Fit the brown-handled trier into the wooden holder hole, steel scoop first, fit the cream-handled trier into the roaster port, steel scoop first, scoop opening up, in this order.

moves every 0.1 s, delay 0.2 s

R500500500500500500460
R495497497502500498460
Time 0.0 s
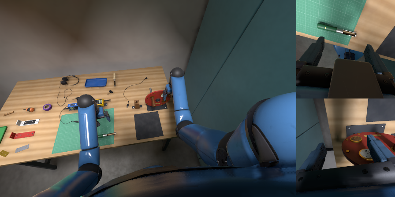C555 R539684380500600499404500471094e544643302 L423684332500600500596500529094e438649257

R487493492506499495460
R478490486509498492460
R472487482511498490500
R467485479512498489500
R464485478513498489500
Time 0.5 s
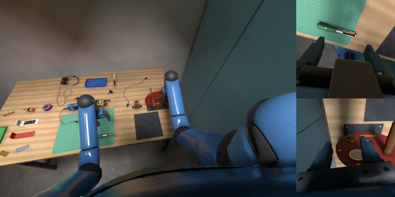C555 R532681375509599510405512470056e541646296 L423684332500600500596500529094e438649256

R465487479513499489500
R466491481512499488500
R469495484512498488500
R472500486512498488500
R476504489512499488500
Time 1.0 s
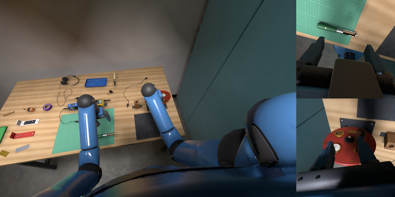C555 R513674364530589534412540473052e534650281 L423684332500600500596500529094e438649257

R480507491512499488500
R485507494511499489500
R488508497511499490500
R493507500509499491500
R498506501506499493500
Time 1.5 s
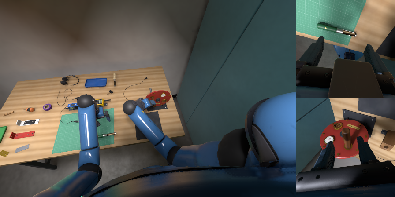C555 R502677359547570553424563483052e531651274 L423684332500600500596500529094e438649257

R500503502503499497500
R500501501501500499500
hold
hold
R501501501
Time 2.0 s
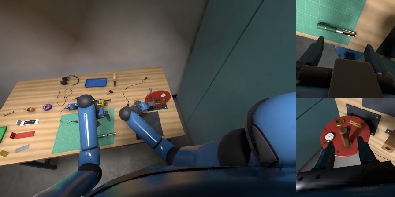C555 R501679360553561559430571488052e530651273 L423684332500600500596500529094e438649257

R507507507
R513513513
R515516516
R514515515
R511512512
R508509508
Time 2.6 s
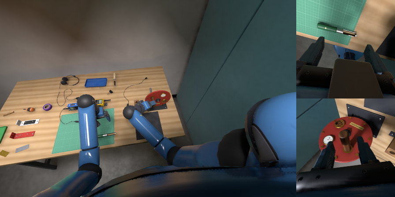C555 R506684365553561559431571488052e531651274 L423684332500600500596500529094e438649257

R504504504
hold
hold
hold
R500500500500500500492
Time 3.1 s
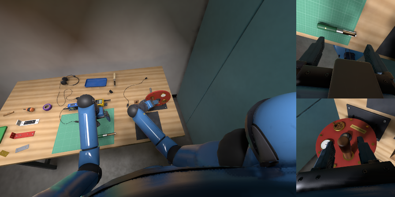C555 R509688369553561559430571488052e532651275 L423684332500600500596500529094e438649257

hold
hold
hold
R500499500501500500492
hold
R500500499500500500492
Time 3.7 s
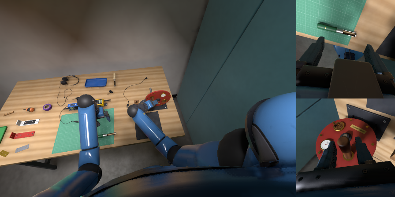C555 R509688369553561559430571488037e532651275 L423684332500600500596500529094e438649257

hold
R500500500500500500492
hold
R500500500500500500492
hold
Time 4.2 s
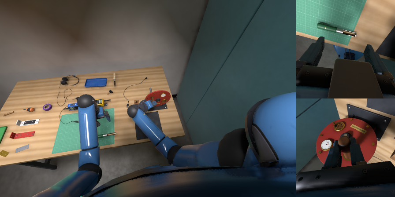C555 R509688369553561559430571489024e532651275 L423684332500600500596500529094e438649257

R500500498499500500492
R501500489
R503500479500499501500
R504502475502499501500
R503503477504500501500
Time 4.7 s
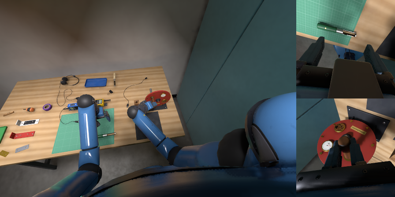C555 R510688366553561559430571489023e533652273 L423684332500600500596500529094e438649256

R503504480504500500500 L500499499
R502503483504500500500
R502502485
R502501487
R502500492
